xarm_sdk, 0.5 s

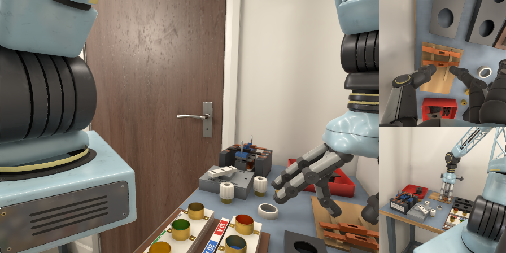R 524 -261 57, -1 2 -100, -64 77 2, 31, tips 0 -28 176, 30 124 157, 0 26 178, -30 124 157. Camera 88 -397 264, 53 83 -17, 84 -54 0
arm.set_servo_cartesian([523.9, -261.3, 57.3, 178.9, 0.0, -140.3])
arm.set_gripper_position(171)
arm.move_thumb(0.0, -27.9, 175.8)
arm.move_index(30.3, 124.5, 156.9)
arm.move_middle(0.0, 26.0, 178.1)
arm.move_ring(-30.3, 124.3, 157.0)

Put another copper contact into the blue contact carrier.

arm.set_servo_cartesian([526.0, -262.1, 41.3, 179.0, -0.4, -140.6])
arm.move_thumb(0.0, -28.1, 175.8)
arm.move_index(30.3, 124.3, 156.4)
arm.move_middle(0.0, 26.1, 178.1)
arm.move_ring(-30.3, 125.2, 157.3)
